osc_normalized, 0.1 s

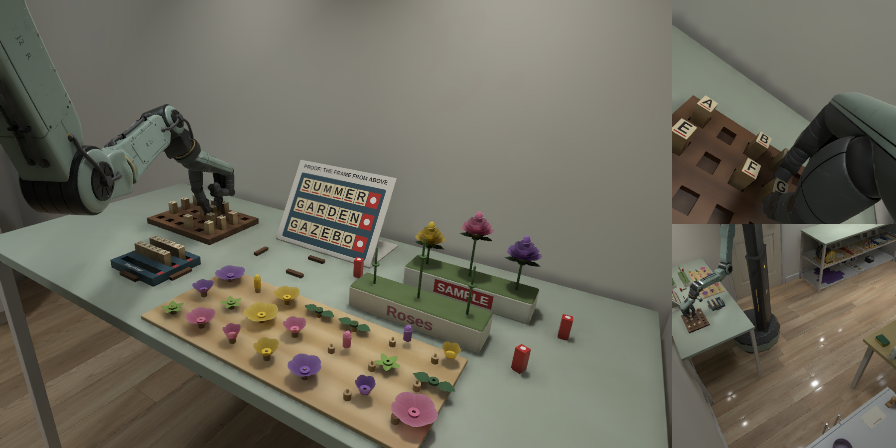R 299 577 48, 2 2 -100, 76 65 3, 2, tips 19 40 149, 22 70 151, 8 52 88, -13 48 78. Camera 351 -544 445, 22 90 -38, 97 -23 3

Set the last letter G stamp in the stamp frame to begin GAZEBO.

[0.000, 0.001, 0.018, 0.000, 0.000, 0.000, 1.00, 0.000, 0.008, -0.002, 0.000, 0.000, 0.000, 0.000, -0.001, -0.011, 0.000, 0.000, -0.006]
